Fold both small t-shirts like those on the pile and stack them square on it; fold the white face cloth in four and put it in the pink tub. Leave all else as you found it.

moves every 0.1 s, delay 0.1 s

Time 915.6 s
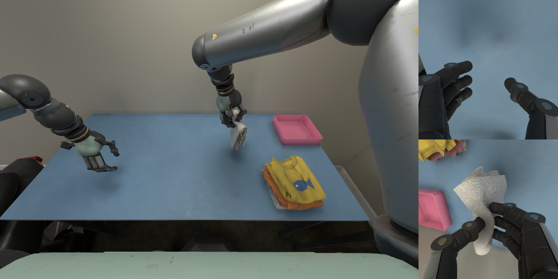C549 R525594364534594505406534494009t500487643i523510645m500515646r477510644e547498306 L400616328514599500500500600048t500534645i523468647m500468647r477468647e357534263 E500549

R532496512
R534497513501501500500
R534498513
R535498513
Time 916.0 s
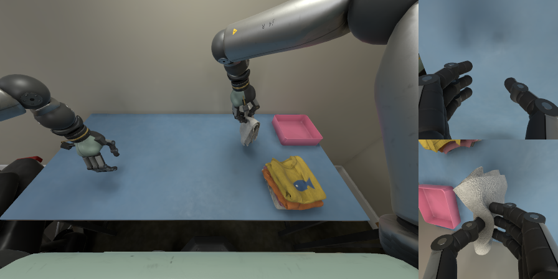C549 R539593370534594505406534495009t500488643i523510644m500515646r477510644e555498307 L400616328514599500500499600048t500534645i523468647m500468647r477468647e357534263 E500549

R536497513501501500500
R536497513
R536498514501501499500
R535498513
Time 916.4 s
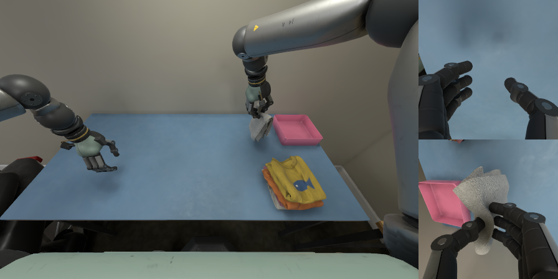C549 R554592376534594505406534497009t500488643i523510644m500515646r477510644e562499307 L400616328514599500500499600048t500534645i523468647m500468647r477468647e357534263 E500549

R534498512500501500500
R534498512
R533499512501501500500
R531498511
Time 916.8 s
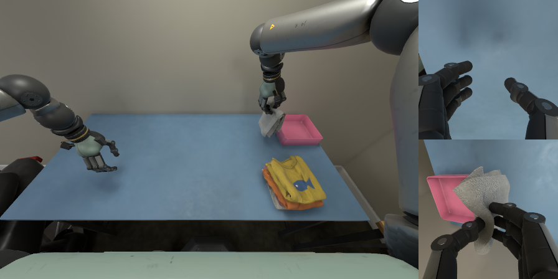C549 R569591382534594505406534498009t500488643i523510644m500515646r477510644e566502309 L400616328514599500500499600048t500534645i523468647m500468647r477468647e357534262 E500549

R530498510501501499500
R527498509
R524499508500501500500
R522499507501501500500
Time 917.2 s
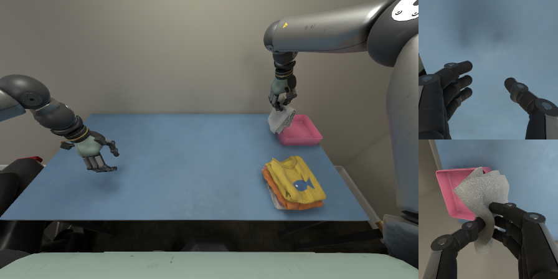C549 R581591387534594505406535499009t500488643i523510644m500515646r477510644e571507311 L400616328514599500500499600048t500534645i523468647m500468647r477468647e357534262 E500549

R518500505
R515499504
R511499502500501500500
hold
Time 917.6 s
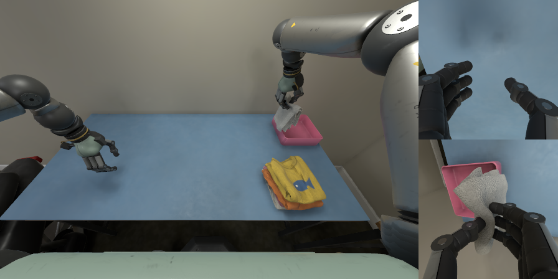C549 R589591391534594506406534500009t500488643i523510644m500515646r477510644e573511313 L400616328514599500500499600048t500534645i523468647m500468647r477468647e357534262 E500549

R501499499
hold
hold
hold
